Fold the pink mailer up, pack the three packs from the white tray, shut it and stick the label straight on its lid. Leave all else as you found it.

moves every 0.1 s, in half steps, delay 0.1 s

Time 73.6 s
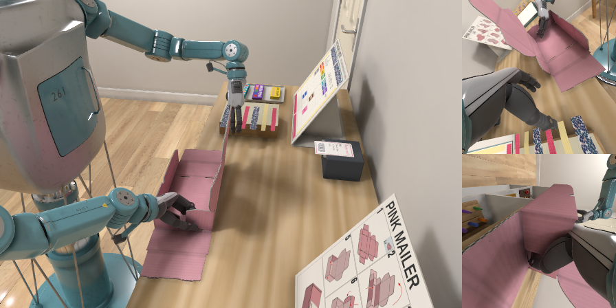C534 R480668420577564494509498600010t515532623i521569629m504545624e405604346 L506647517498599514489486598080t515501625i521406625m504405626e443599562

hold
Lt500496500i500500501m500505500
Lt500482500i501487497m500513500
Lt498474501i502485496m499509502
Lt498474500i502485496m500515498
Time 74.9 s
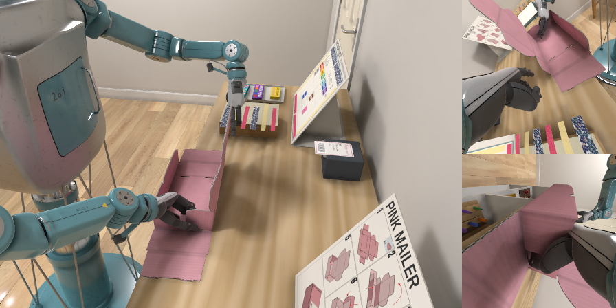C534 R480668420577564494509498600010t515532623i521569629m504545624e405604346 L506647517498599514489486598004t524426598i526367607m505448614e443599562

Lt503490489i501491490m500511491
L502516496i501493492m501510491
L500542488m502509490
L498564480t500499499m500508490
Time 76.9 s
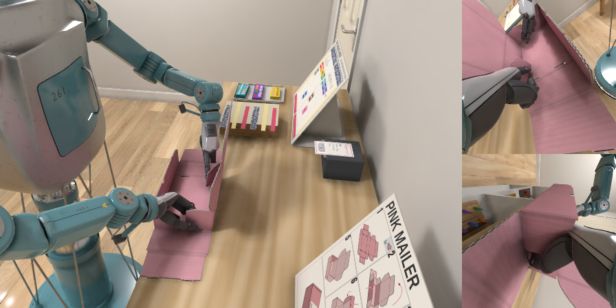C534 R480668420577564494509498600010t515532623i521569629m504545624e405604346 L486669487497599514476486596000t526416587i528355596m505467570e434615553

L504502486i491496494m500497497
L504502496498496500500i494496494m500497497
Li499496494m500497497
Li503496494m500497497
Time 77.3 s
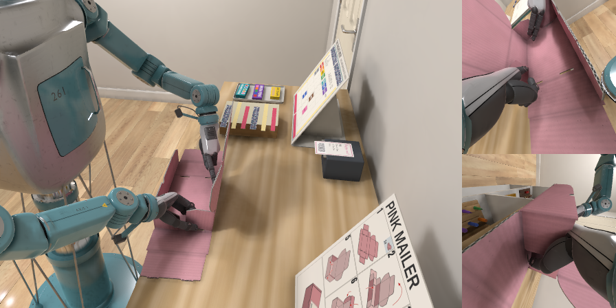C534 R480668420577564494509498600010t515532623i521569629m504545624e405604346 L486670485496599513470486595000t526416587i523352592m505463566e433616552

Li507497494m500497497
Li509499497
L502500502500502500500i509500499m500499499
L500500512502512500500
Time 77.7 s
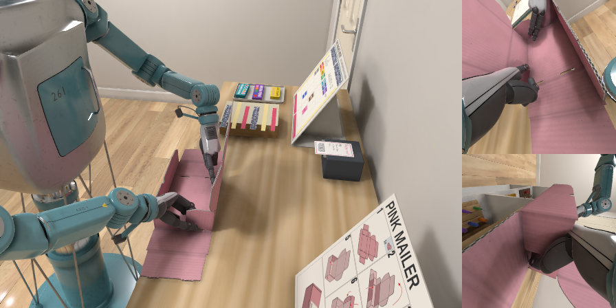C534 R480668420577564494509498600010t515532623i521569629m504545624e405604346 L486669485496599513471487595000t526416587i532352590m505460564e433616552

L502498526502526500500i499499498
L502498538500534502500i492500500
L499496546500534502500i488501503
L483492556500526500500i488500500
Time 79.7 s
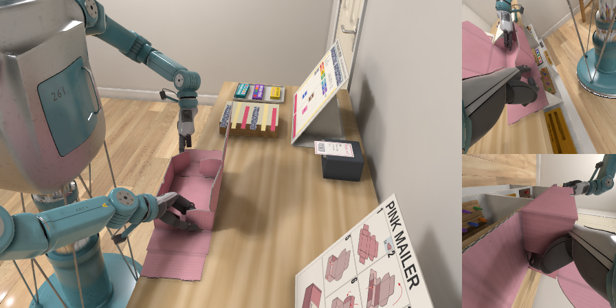C534 R480668420577564494509498600010t515532623i521569629m504545624e405604346 L469669508499599514494486599000t526416587i528357597m505460564e420606573

L549504449500518500500i496499499
L535506442500518500500i495498498
L519506442500516500500i496499499
L499506444500510500500i499499499
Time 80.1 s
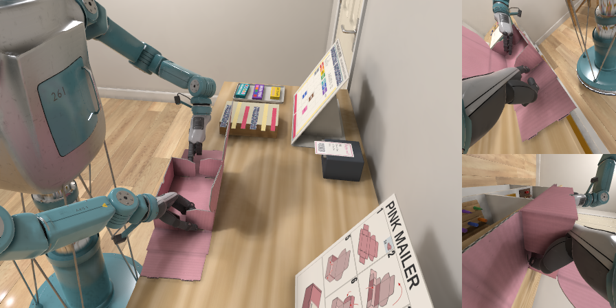C534 R480668420577564494509498600010t515532623i521569629m504545624e405604346 L477670497501599514507486599000t526416587i523356597m505460564e430611562

L483504448500504500500i503499499
L469502456i507499499
L462500466i510499499
L474502482i510500499
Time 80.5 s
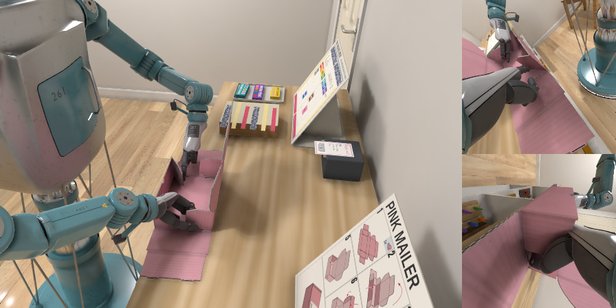C534 R480668420577564494509498600010t515532623i521569629m504545624e405604346 L471670488501599514509486599000t526416587i528356596m505460564e430614558

L490502494i506501500
Li500499499
Li493500499
Li489500500
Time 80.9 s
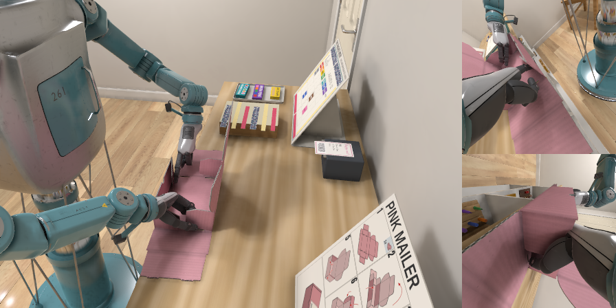C534 R480668420577564494509498600010t515532623i521570629m504545624e405604346 L469670487501599514509486599000t526416587i531356596m505460564e429614558

Li489499498
Li490500499
Li495501501
L508500502i503502503
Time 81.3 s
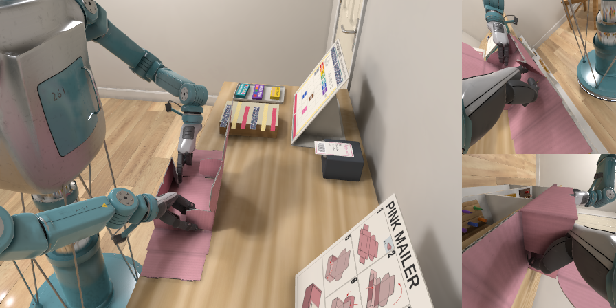C534 R480668420577564494509498600010t515532623i521570629m504545624e405604346 L469670487501599514509486599000t526416587i518356595m505460564e429614558

L528500520i511503504
L550498539i511503504
L557494551500492500500i510501501
L547492559498484500500i502498498
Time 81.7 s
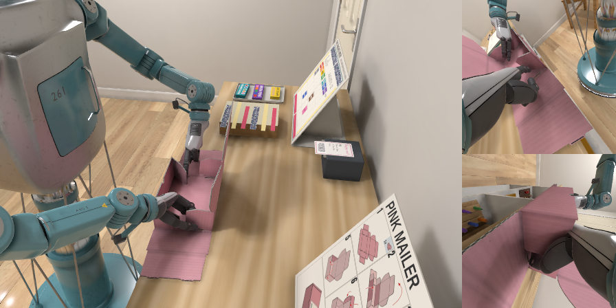C534 R480668420577564494509498600010t515532623i521570629m504545624e405604346 L477669494501599514507486599000t526416587i529359600m505460564e431612560

L515486566492474500500i498498497
L481484570488468498500
L455488561488466498500i498499499
L443494549490464498500
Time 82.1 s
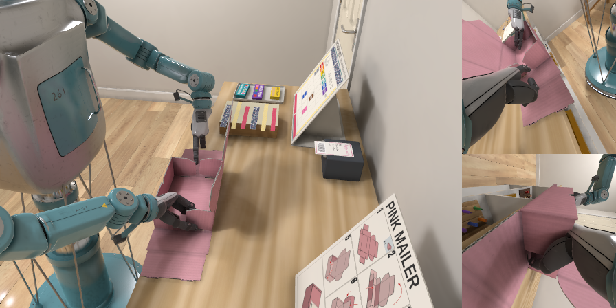C534 R480668420577564494509498600010t515532623i521570629m504545624e405604346 L475666508500600507485493599000t526416587i527357597m505460564e421606573

L436498535490464498500
L432504527488464496500
L432512517486466496500
L432520507484466494500
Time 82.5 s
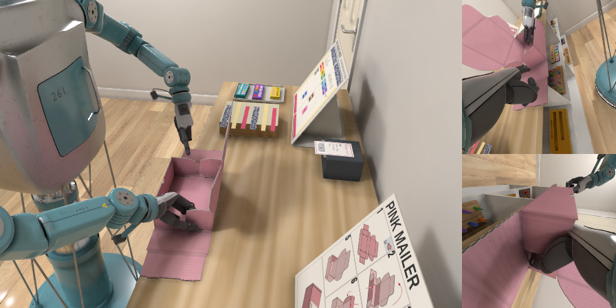C534 R480668420577564494509498600010t515532623i521570629m504545624e405604346 L461667514502600498460502592000t526416587i527356597m505460564e405595585

L430526499482468492500e418490513
L430532493482470490500e396514495
L436536491482470488500
L446542489482470488500
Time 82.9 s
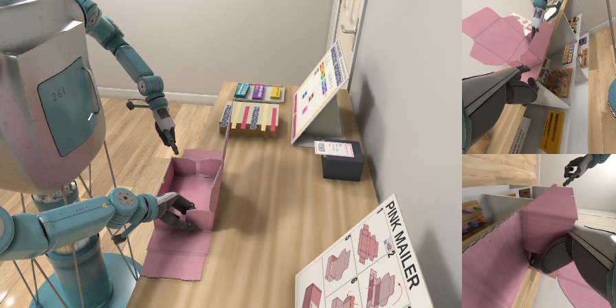C534 R480667420577564494509498600010t515532623i521570629m504545624e405603346 L447673512511598486441518579000t526416587i527356597m505460564e385596585

L464550488484472488500
L480550488486476488500
L492532492492486492500
L498512496
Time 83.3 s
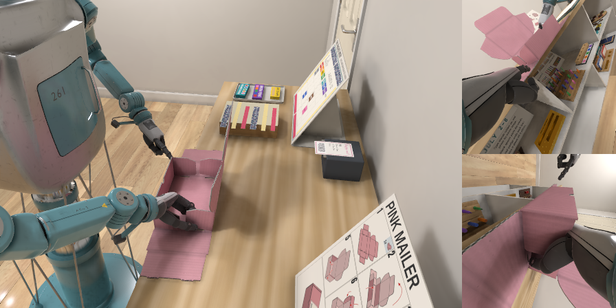C534 R480667420577564494509498600010t515532623i521570629m504545624e405603346 L442681510522595479431531565000t526416587i527356597m505460564e370604576

hold
L502502500500500500500
hold
hold
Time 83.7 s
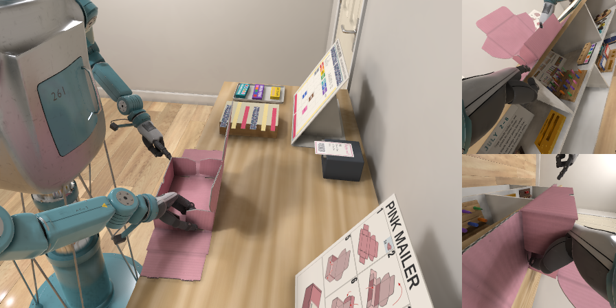C534 R480667420577564494509498600010t515532623i521570629m504545624e405603346 L442681510523595479431531565000t526416587i527356597m505460564e370604576

L502506498498500500500
L502532490494494492500
L506554484488488486500
L520542480490490490500
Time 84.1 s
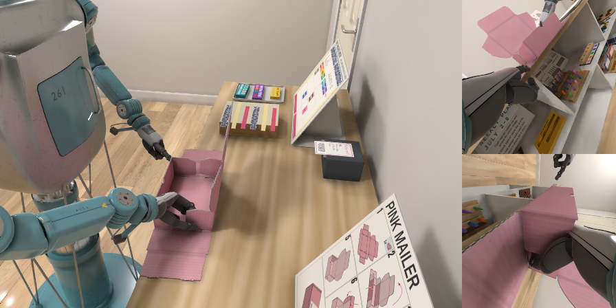C534 R480667420577564494509498600010t515532623i521570629m504545625e405603346 L442687508529593476430538561000t526416587i527356597m505460564e371608572

L538514482496494496500
L540484491502500502500
L532464498506506506500
L526446504510514512500i499499499
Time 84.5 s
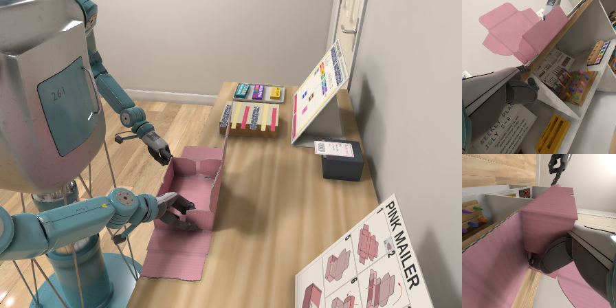C534 R480667420577564494509498600010t515532623i521570629m504545624e405603346 L449686506529593476430537561000t526416587i528358598m505460564e374611571

L524438508514520516500i498498497
L528442506518526516500i497496495
L532450502516530514500i496494492
L538456500516530514500i495493491
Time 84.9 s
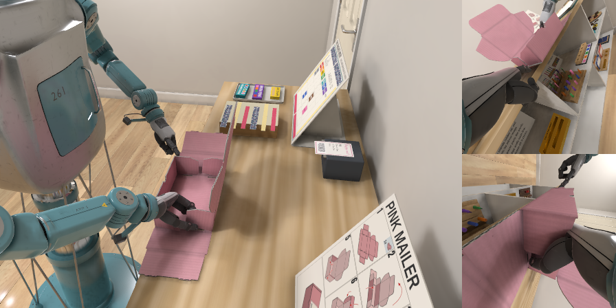C534 R480667420577563494510498600010t515532623i521570629m504545624e405604346 L454675508515597483439523576000t526416587i526357597m505460564e387603581

L538462500516530512500
L538466496514532510500i500497497
L540468493514534510500i505501502
L542470487514534508500i509504506
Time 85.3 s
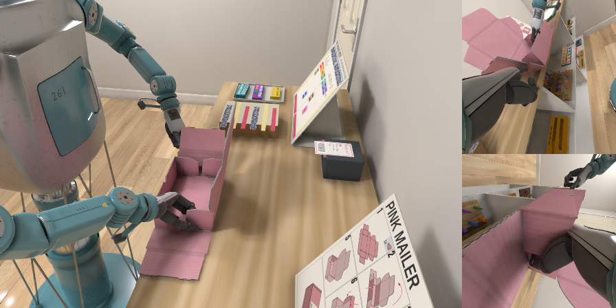C534 R480667420577564494510498600010t515532623i521570629m504545624e405604346 L461668508505600493457509590000t526416587i523354594m505460564e406597584

L542472479512534506500i511506507
L542476471508536504500i510506505
L544476467504536502500i507500499
L544470473498534500500i501496494
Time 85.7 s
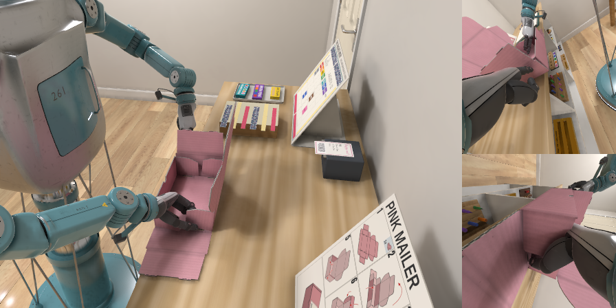C534 R480667420577564494510498600010t515532623i521570629m504545624e405604346 L470662503501600498481502598000t526416587i534363604m505460564e419601577

L546460481492528500500i492494493
L546458487488524500500i490494493
L544460487486520500500i490490489
L528476490492512500500i490491488
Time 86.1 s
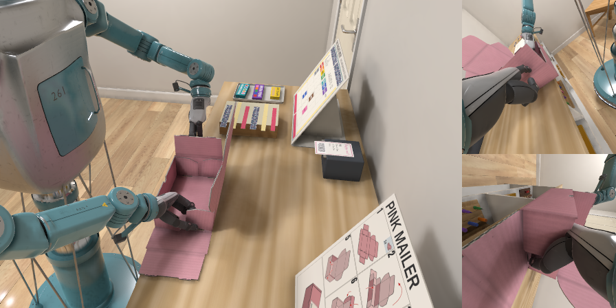C534 R480667420577564494510498600010t515532623i521570629m504545624e405604346 L479653499500600491500509600000t526416587i525357597m505460564e427602572

Li492494491
L502500498500500500500i497497496
Li506503505
Li511504507
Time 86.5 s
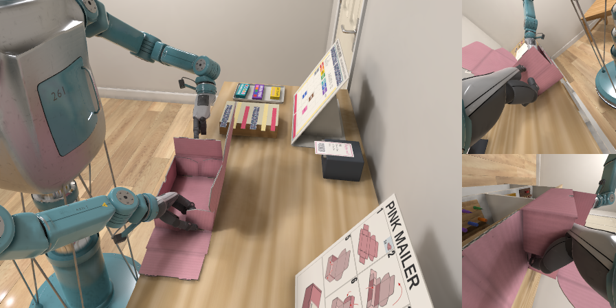C534 R480667420577564494510498600010t515532623i521570629m504545624e405604346 L480652499500599489502511599000t526416587i520351590m505460564e428602571

L504500498498502500500t493535530i502560536m500497536
L508494494492504498500t489559536i496598524m499468561
L510490490486504496500t490554531i494592512m499464556
L510488486484504496500t494537513i498555490
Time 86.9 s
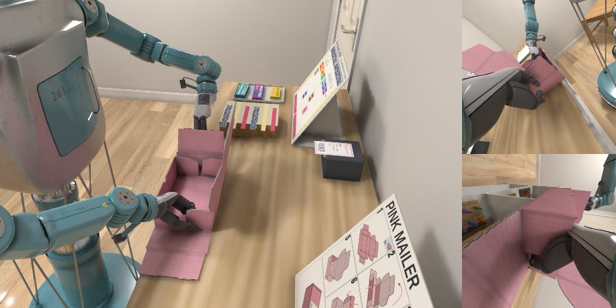C534 R480667420577564494510498600010t515532623i521570629m504545624e405604346 L481651498502599484504516599008t518462621i521438623m504440619e428603571

L510488486484504496500t498518503i500499501m500485506
L512488486484506496500i501477508m500492502
L512490486482504498500t499506500i500474508m499494501
L510492484482504498500i500484503m499495501
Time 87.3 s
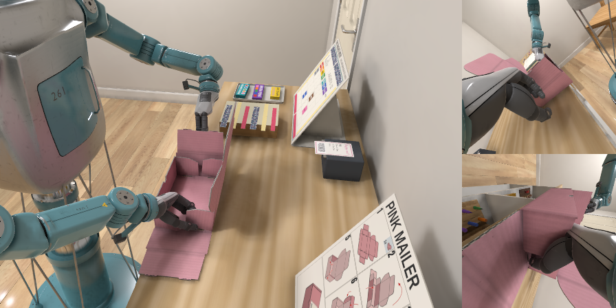C534 R480667420577564494510498600010t515532623i521570629m504545624e405604346 L483648494504596472509528596037t516479624i521432625m504423626e428605569

L506494484482502496500
L504498482480500496500i500497500m500499500
L506500478478498496500m500500499
L506502474478496496500m500501499
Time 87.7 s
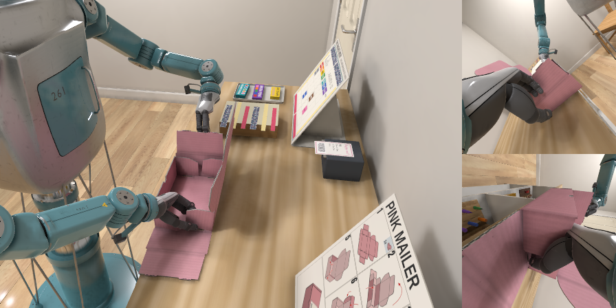C534 R480667420577564494510498600010t515532623i521570629m504545624e405604346 L484647490506590458510542590043t515481624i521425625m504422626e426609567

L506504468478496494500m500501499
L506506464480494494500m500501500
L507508458486494492500
L505512456494494492500m500501500
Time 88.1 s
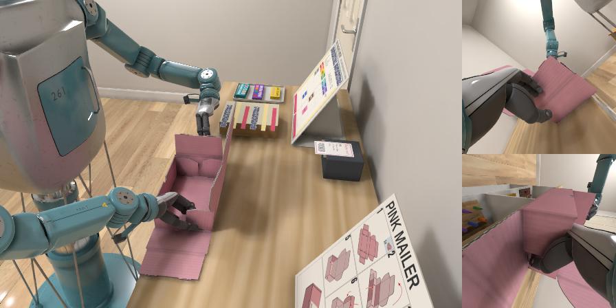C534 R480667420577564494510498600010t515532623i521570629m504545624e405604346 L485647483512583446509553584042t515481624i521425625m504424625e424614562

L503514456500496492500
L503520458502496492500
L505524456506494492500i500497501
L503526456510494492500i500495501
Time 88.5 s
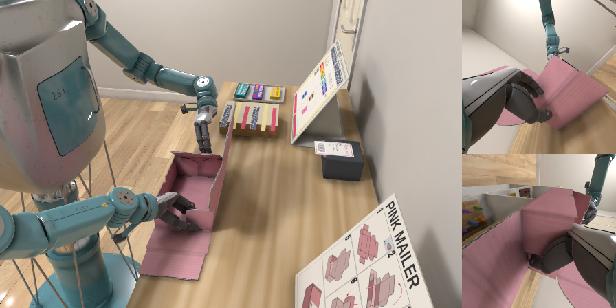C534 R480667420577564494510498600010t515532623i521570629m504545624e405604346 L486650474519583447509552585041t515481624i521428625m504424625e423618558

L502526462518496490500
L502524474528498490500i500496501
L502520482534498490500
L500520486538498490500i501499500
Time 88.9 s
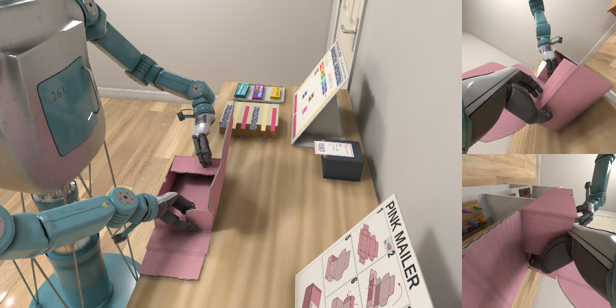C534 R480667420577564494510498600010t516532623i521570629m504545624e405604346 L486655469526589463511535593046t515484624i521422626m504424625e427617556

L500522488538498490500t501496500i500503499m500501500
L500524490538498490500t501491499i500506499m500502500
L500520492530498492500
hold
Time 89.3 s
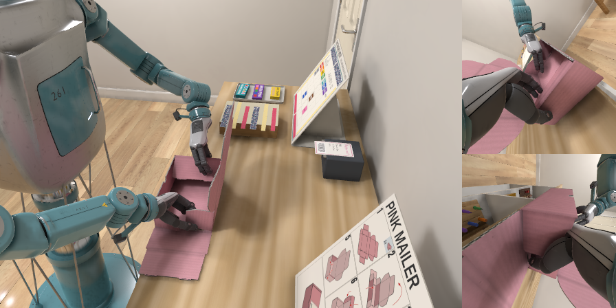C534 R480668420577564494510498600011t516532623i521570629m504545625e405604346 L486658468533593487511510599043t514483624i521425625m504426625e432616554

Lt502491499
L502506498t502490499i500503500m500501500
Lt502492500i500502500
Rt501505499i502506500m500496498 L502508498500500500500t502490499i500503500
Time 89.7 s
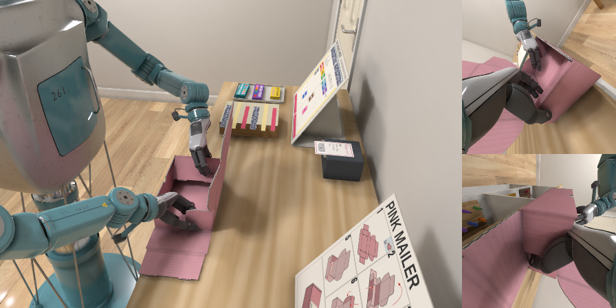C534 R480668420577564494510498600011t516532623i521570629m504545625e405604346 L486659468534593488511509599042t514483624i521426625m504427625e432616553

R494528494496498508500t500502499i501502500m500499499 L500512500504502488500t502486498i500505499m500501499
R494526494498498514500t500499500i500501500m500501500 L496518500508502476500t502484497i500507499m500503499
R496524494498500516500t500499500i501502500m500501500 L494520502510502470500t502484497i500507499m500504499
R496522492498500516500t501498500i501504500m500502500 L494520502510500466500t502484497i500507499
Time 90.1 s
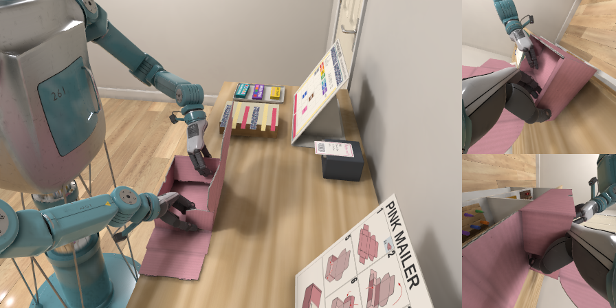C534 R480668420573568495509498600012t515531623i518569629m504547625e409601345 L486660469547588492512502599035t514479624i521429625m504429624e429617554

R498520492498500516500t501497500i502505500m500502500 L494520502508500464500t503483497i500507499m500503500
R498518494498500518500t500493501i502505499m500508500 L494520502504502462500t504483497i500507499m500503500
R498518494t500488501i504510496m500514500 L496520502500502462500t504483497i500507499m500503500
Rt499483501i504509494m500524501 L496518502496502466500t504482496i500507499m500504500
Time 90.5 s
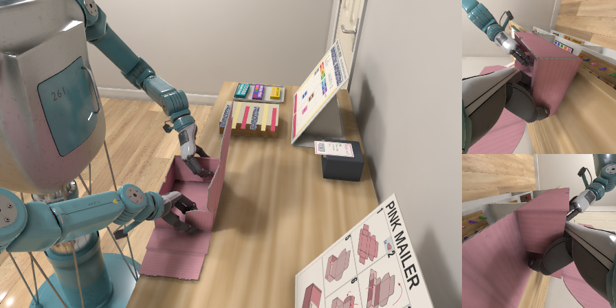C534 R480668420567574496509497600022t515525624i517571629m504554625e413596345 L486663470569572495512495599025t514473623i521435624m504433624e420621556

Rt500481501i506520492m500525501 L496512500490502478500t504481495i500507498m500504499
Rt500480500i507522493 L498508502484500492500t504480494i500507498m500505499
Rt502482499i507521496m500514499 L500506504482500500500t505479494i499508498m500504499
Rt503485499i506514499m500508500 L500504506480500502500t505479493m500504499
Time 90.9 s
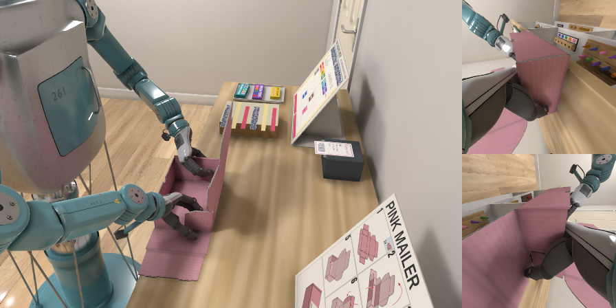C534 R480669419567574495509498600065t513504624i520588620m504579625e413596345 L486663471576564489512503599015t513469623i521439623m504438623e414621559

Rt504490499i506507501 L500504506480500504500t505479493i499509497m500503499
Rt502504500i502498505 L500502506480500504500t506479493i500511497m500504500
Ri501495506 L500500504482500504500t506479493i500512496m501505499
Ri500495505 L500500504484500504500t506479492i500512496m501506498
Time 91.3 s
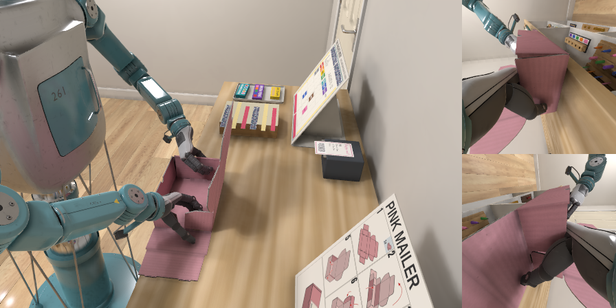C534 R479669419566575496509497600070t514501624i520588623m504584626e413596345 L486663473575563480512516598008t513464622i521442623m504440623e415618562

Rt501507501 L500496500486500504500t506478491i499511496m500507497
Rt501504501i502497501 L500494500490500502500t506478491m500508497
Rt501508500i502494500m500498499 Li499510497
Rt501513500i502490500m501496499 L500496498496500500500t506477490m500509496
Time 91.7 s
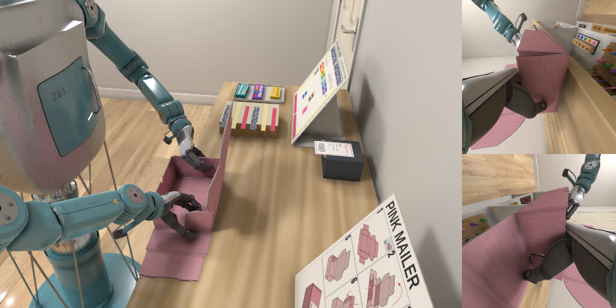C534 R479669420566575497508497600064t514505624i519586625m504584625e413596345 L486662473574562476512523597005t514462622i520444623m504441624e415617564

Rt502519499i502486500m501494499 Li500511496m500510496
Rt502514499i502489500m500497499 Lt507476490
Rt502507499i502494500m499500500 Li500512495m501511495
Rt501498500i503498500m500503500 L502498500500500500500
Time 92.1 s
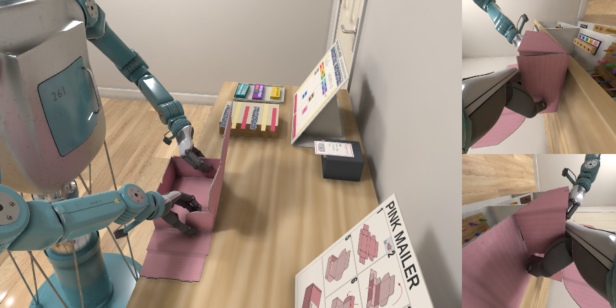C534 R479669420566575497508497600044t515521623i518581625m504580624e413596345 L486662473574562475512524596004t514461623i521444624m504441624e415617564

Rt501494501i503499501m500503501
Rt501493501i503500501m500503501
Rt501493501i503501501
Rt501494500 L502498500
Rt501495500m500501500 L500496500
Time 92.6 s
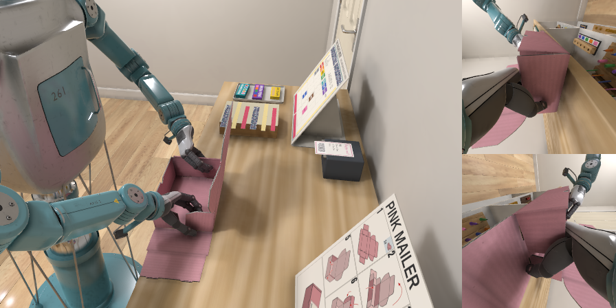C534 R479669420567575497509497600051t514516624i518582625m504583625e413596345 L486662473574562475512524596004t514461623i521444624m505441624e416617564

Rt501496500i503501500
Lt506477490i499511496m500512494
hold
Rt501498500i503501501
hold
L502502498506500500500t506480492i500509496
